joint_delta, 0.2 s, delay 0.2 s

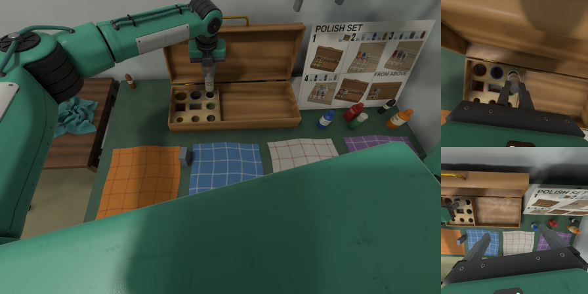R joints -35 131 34 93 123 -81 25, 585 -406 1154, 0 0 -100, 0 -100 0, 110. L joints 87 -1 -95 66 81 -79 57, 665 -122 930, 16 -3 -99, -20 -98 0, 20. Torso joints 636. Base. Head -15 62. Camera 118 -19 1408, 45 -12 -89, -26 -97 0

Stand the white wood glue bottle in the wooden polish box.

L494498498495496504499480
